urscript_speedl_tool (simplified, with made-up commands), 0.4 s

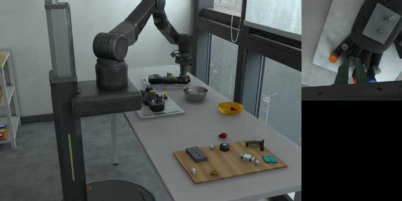R 204 578 1977, 0 100 0, -62 0 78, 12. Base. Camera 637, 0 35 94, 100 0 0

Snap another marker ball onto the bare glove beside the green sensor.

speedl(in_tool([0.003, 0.000, 0.044, 0.00, 0.00, 0.00]), a=5)
rq_move(255)
set_base([0.000, 0.000, 0.000])
